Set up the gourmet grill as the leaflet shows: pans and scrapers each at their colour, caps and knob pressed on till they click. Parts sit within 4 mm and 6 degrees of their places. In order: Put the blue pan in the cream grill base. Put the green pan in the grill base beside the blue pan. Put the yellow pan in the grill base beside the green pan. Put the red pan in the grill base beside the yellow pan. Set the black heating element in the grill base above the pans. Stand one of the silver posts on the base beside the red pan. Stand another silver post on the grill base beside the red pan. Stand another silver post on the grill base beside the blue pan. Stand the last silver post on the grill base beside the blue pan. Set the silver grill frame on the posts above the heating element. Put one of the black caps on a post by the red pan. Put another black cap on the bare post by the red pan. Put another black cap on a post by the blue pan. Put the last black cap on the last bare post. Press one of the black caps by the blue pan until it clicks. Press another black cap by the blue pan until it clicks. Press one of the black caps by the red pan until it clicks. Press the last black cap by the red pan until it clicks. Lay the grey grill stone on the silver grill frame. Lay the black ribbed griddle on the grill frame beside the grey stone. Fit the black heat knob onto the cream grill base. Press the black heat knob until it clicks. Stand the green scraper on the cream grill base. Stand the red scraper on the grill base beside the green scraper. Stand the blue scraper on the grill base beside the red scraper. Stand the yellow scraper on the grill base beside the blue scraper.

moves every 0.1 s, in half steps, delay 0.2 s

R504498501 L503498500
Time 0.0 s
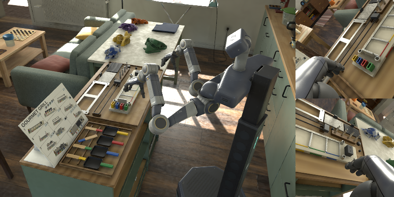C534 R540717673500600500422500563096t515488623i521606624m504606625r487607622l472604602e580714603 L485714587500600500578500437096t515512623i521394624m504394625r487393622l472396602e518709509

hold
Li501500500r500511501l500502501
R503500500 Li502500500m501500500r500542494l502524507
Li502500500m502500500r502564467l506554496
Lr503552448l507562468
Lr502524453l504539454
Li501500500l502512463
Lr500500493l500499483
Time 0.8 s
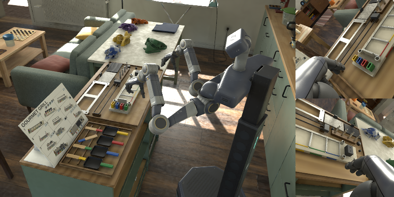C534 R540717673500600500422500563096t515488623i521606624m504606625r487607622l472604602e580714603 L485714587500600500578500437096t515512623i523394624m506394625r490460581l478458587e518709509

Lr500500498
R503498502 Lr500500498
R504496505500500503500 Ll501500499
R506492509499500504500
R507486515500502507500e495502521
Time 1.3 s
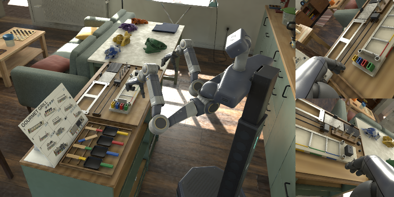C534 R540717673500600500422500563096t515488623i521606624m504606625r487607622l472604602e580714604 L485714587500600500578500437096t515512623i524395624m506394625r490460567l478461560e518709509

R508482523500502510500e493508530
R509478529499502512500e493506534
R513472534501500513500e492504541
R515468538501500516500e493506551
R520464541504500518500e495508555
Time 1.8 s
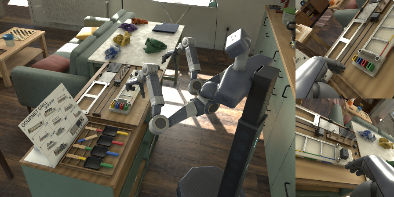C534 R540712679492600500423493564096t515488623i521606624m504606625r487607622l472604602e578715612 L485714587500600500578500437096t515512623i524395624m506394625r490460566l479461560e518709509

R524458545506500519500e496504561
R529452545508498520500e498504568
R533450546510498520500e503508574
R536448546512496518500e509512580
R543446543514494518500e514510584
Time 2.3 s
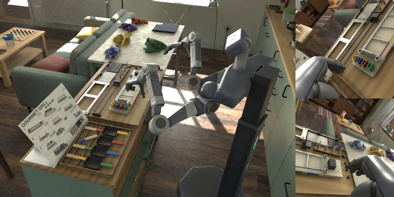C534 R545702690476597505425479562096t515488623i521606624m504606625r487607622l472604602e577716625 L485714587500600500578500437096t515512623i524395624m506394625r490460566l479461560e518709509

R548446540517494517500e520510586
R553448536519494514500e527510589
R554450531522492511500e535510592
R554454527523494509500e545510592
R555458523523494506500e553512590
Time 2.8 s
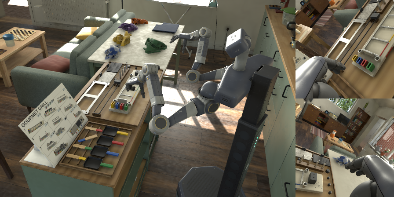C534 R557686703460590520427456552096t515488623i521606624m504606625r487607622l472604602e584719654 L485714587500600500578500437096t515512623i524395624m506394625r490460566l479461560e518709509

R555464520520496502500e562510589
R552470517520498500500e571508586
R548476515520498497500e579508579
R545484516519498494500e585506571
R545490516517498490500e591504566
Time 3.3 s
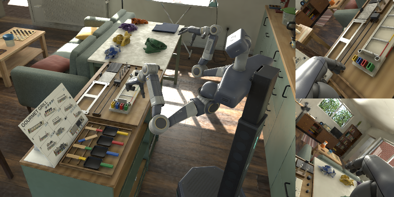C534 R571676709457583537426445538096t515488623i521606624m504606625r487607622l472604602e602721678 L485714587500600500578500437096t515512623i524395624m506394625r490460566l479461560e518709509

R544496514515498489500e600502560
R543502512514500488500e601500551
R542512510511500485500e604500541
R539520511506498485500e608498531 L503498500
R542530510500498483500e610498522
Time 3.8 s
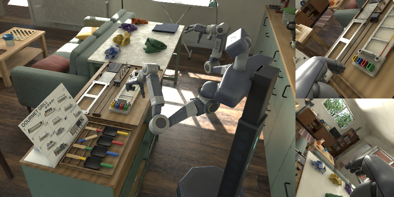C534 R583675714466580549420448529096t515488623i521606624m504606625r487607622l472604602e630721693 L485714587500600500578500437096t515512623i524395624m506394625r490460566l479461560e518709509

R544540507496500482500e607498513
R545546506493500483500e604498503
R546550504490500483500e602498495
R548554502487502483500e598496487
R548556498483502486500e593494481
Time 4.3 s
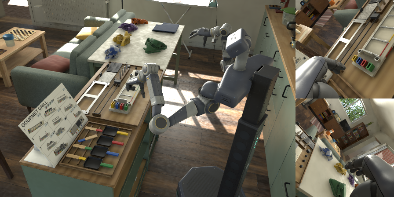C534 R593684716479585548412462529096t515488623i521606624m504606625r487607622l472604602e654720696 L486714588500600500578500437096t515512623i524395624m506394625r490460566l479461560e518709509

R549556494479502488500e586494476
R550554492478504489500e580494471
R549552491478504489500e575494468
R547548487477504491500e565494468
R543544484477506494500e558494468
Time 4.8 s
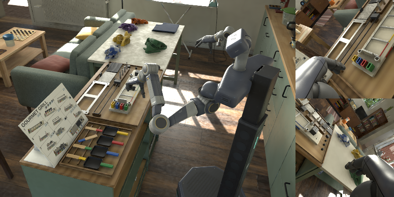C534 R608702714493595531409481537096t515488623i521606624m504606625r487607622l472604602e684719688 L486714588500600500578500437096t515512623i524395624m506394625r490460566l479461560e518709509

R539540484479506495500e549496469
R536536484481506496500e545496468
R532530483481506499500e539496469
R528524485483506500500e532496473
R522520486486504499500e525496479
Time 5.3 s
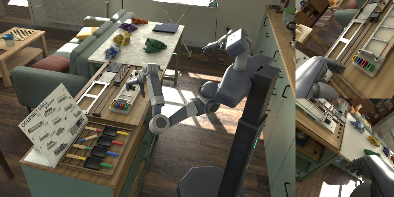C534 R619714710500599512410495544096t515488623i521606624m504606625r487607622l472604602e698718679 L486714588500600500578500437096t515512623i524395624m506394625r490460566l479461560e518709509

R518516488490504500500e521496481
R514512491493504500500e515498486
R510506493496502499500e507498493
hold
hold
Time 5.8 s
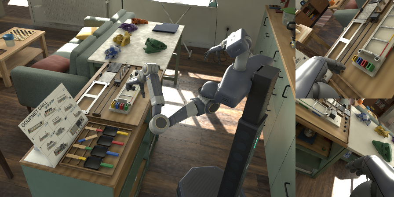C534 R624719706500600501412500548096t515488623i521606624m504606625r487607622l472604602e703717674 L486714588500600500578500437096t515512623i524395624m506394625r490460566l479461560e518709509

R501500498
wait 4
R502498497
hold
R502498497
hold
hold
L502476497500502500500t500497501i500506501m500503500
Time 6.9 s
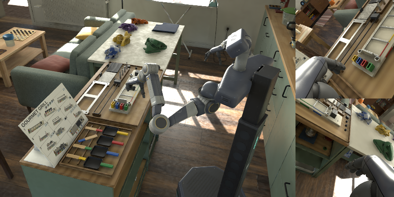C534 R625719706500600500412500548096t515488623i521606624m504606625r487607622l472604602e703717674 L486714588500600500578500437096t515512623i524395624m506394625r490460566l479461560e518709509

L501460491500506500500t500489501i500515501m500512500
L504482474500516500500t500488501i500514501
L504518456500528500500t500488500i500511500m500512500
L506538447502534501500t500489500i500511500m500512500
L504544446502536501500t500487500i500511500m500512500
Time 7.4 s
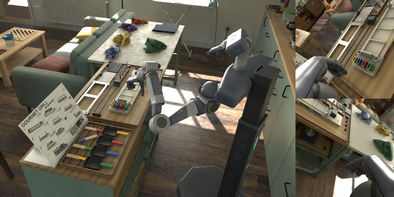C534 R625719706500600500412500548096t515488623i521606624m504606625r487607622l472604602e703717674 L486712583500600500570500428077t515500624i524410626m506406625r490460566l479461560e520710506

L506546447500536500500t500486500i500511500m500512500e538548468
L506546447498536499500i500505500m500505500e537542473
L506546447500536500500t500497500i500503500m500505500e535538479
L506546447500536500500t500498500m500504500
L506548447500536500500t500489499i499508499m500507499r500500499l500500499
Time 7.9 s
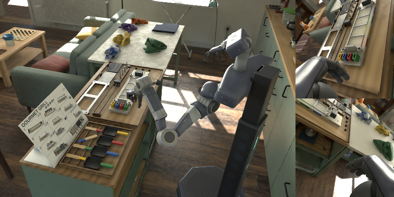C534 R624719706500600500412500548096t515488623i521606624m504606625r487607622l472604602e703717674 L487724568500600500541500409048t515484624i524423626m506420625r490460566l479461560e531724498

L506546447500536500500t500498500i500501500m500502500r500499500
L506546447500536500500
L505546449500536500500r500500501e523514489
L505546449497536500500l500500501e524498478
L506546447497534500500t500501500e521494478
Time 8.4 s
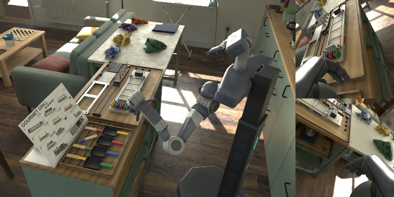C534 R624719706500600500412500548096t515488623i521606624m504606625r487607622l472604602e703717674 L488738554500600501508501400042t515482624i524424626m506424625r490460566l479461559e539732495

L506546447500534500500e516494482
L507546449500536500500e514486481
L506544447500536500500e511482481
L505544449500536500500e507476480
L506546450500534500500e505476484
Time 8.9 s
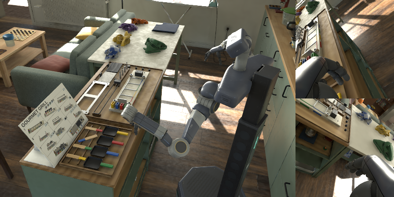C534 R624719706500600500412500548096t515488623i521606624m504606625r487607622l472604602e703717674 L489750541500600500478500403043t515482624i524424626m506424625r490460566l478461560e543730490

L504546454499532502500e503476485
L503544468499522502500e503490492
L503540485500512500500e503504500
L502524494e503506502
L501506498
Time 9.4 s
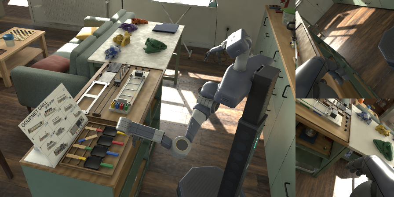C534 R624719706500600501412500548096t515488623i521606624m504606625r487607622l472604602e703717674 L490763530500600500452500412043t515482624i524424626m506424625r490460566l478461560e545725486

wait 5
L503498500
hold
L501498498
hold
hold
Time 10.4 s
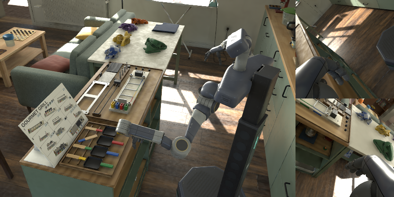C534 R624719706500600500412500548096t515488623i521606624m504606625r487607622l472604602e703717674 L490764530500600500452500412043t515482624i524424626m506424625r490460566l478461560e545725486

R503494500 L503494500
R503482500e500482500 L503482500e500484500
R501466498e500464500 L501464498e500466500
R503454500e499454502 L501452498e500456500
R503448500e498452503 L503448500e500456500
R501452498e498454503 L503452500e500456500
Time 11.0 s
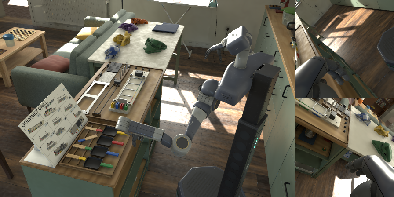C534 R624713706501600500412500548096t515488623i521606624m504606625r487607622l472604602e703713674 L490759530500600500452500412043t515482624i524424626m506424625r490460566l478461560e545722486

R501458498e500458500 L501458498e500458500
R503470500e501466496 L501470498e502462501
R503486500e501482496 L501484498e502478501
L503496500
hold
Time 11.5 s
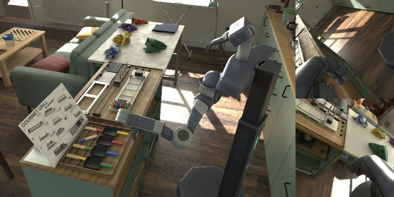C534 R624702706501600500412500548096t515488623i521606624m504606625r487607622l472604602e703701674 L490747529500600500452500412043t515482624i524424626m506424625r490460566l478461560e545709486

hold
hold
hold
B505501504
B515502510
B527504518
